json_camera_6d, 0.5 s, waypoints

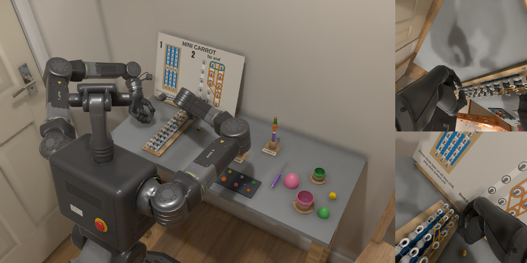R -20 -65 1690, 7 69 72, 30 -71 64, 0, tips 18 43 106, 19 53 107, 6 45 63, -10 43 56, -22 42 51. L -190 -51 1633, 67 66 -35, 46 -73 -51, 1, tips 18 -35 106, 18 -59 108, 6 -43 74, -10 -40 66, -22 -39 59. Base. Camera 1132, -5 -73 -69
{"right": {"position": [-0.020, -0.065, 1.690], "rotation": [-0.953, -0.171, 0.250, 0.295, -0.706, 0.643], "gripper": 0.000, "thumb": [0.018, 0.043, 0.106], "index": [0.019, 0.053, 0.107], "middle": [0.006, 0.045, 0.063], "ring": [-0.010, 0.043, 0.056], "little": [-0.022, 0.042, 0.051]}, "left": {"position": [-0.190, -0.051, 1.633], "rotation": [0.589, -0.178, 0.788, 0.459, -0.729, -0.508], "gripper": 0.001, "thumb": [0.018, -0.035, 0.106], "index": [0.018, -0.059, 0.108], "middle": [0.006, -0.043, 0.074], "ring": [-0.010, -0.040, 0.066], "little": [-0.022, -0.039, 0.059]}, "base": [0.000, 0.000, 0.000]}

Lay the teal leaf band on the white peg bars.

{"right": {"position": [-0.018, -0.062, 1.681], "rotation": [-0.949, -0.176, 0.262, 0.302, -0.746, 0.594], "gripper": 0.000, "thumb": [0.018, 0.048, 0.104], "index": [0.020, 0.049, 0.105], "middle": [0.006, 0.045, 0.063], "ring": [-0.010, 0.043, 0.056], "little": [-0.021, 0.042, 0.051]}, "left": {"position": [-0.189, -0.051, 1.634], "rotation": [0.589, -0.178, 0.788, 0.459, -0.729, -0.507], "gripper": 0.001, "thumb": [0.018, -0.035, 0.106], "index": [0.019, -0.059, 0.107], "middle": [0.006, -0.044, 0.073], "ring": [-0.010, -0.040, 0.066], "little": [-0.021, -0.040, 0.059]}, "base": [0.000, 0.001, 0.000]}
